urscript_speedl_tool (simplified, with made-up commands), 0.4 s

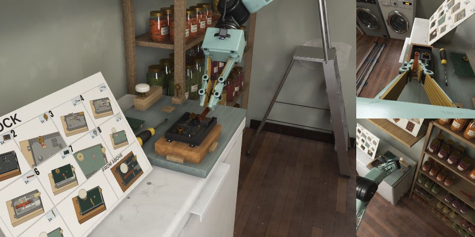R 94 426 1004, -27 71 -65, -92 1 39, 13. Camera 559, 0 43 90, 100 0 0

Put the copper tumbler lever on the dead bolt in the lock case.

speedl(in_tool([0.055, 0.022, 0.112, 0.00, 0.00, 0.00]), a=5)
rq_move(255)
